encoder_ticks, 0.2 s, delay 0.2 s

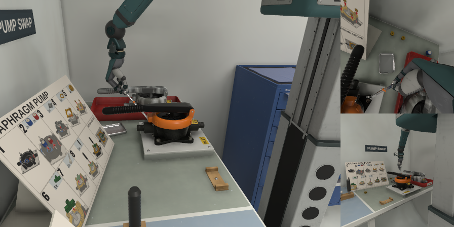R joints 16 88 49 45 2, 608 -142 168, -60 19 -78, 74 -24 -63, 0, tips 14 43 122, 17 51 124, 7 45 63. Torso joints 982. Base. Camera 455 800 478, -3 -92 -39, -100 2 4
2232,3053,2609,2555,2069,0,14,43,122,17,51,124,7,45,63,982,0,0,2048

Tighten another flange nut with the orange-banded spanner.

2320,2945,2851,2385,2315,0,19,64,113,24,21,103,7,45,63,982,0,0,2048
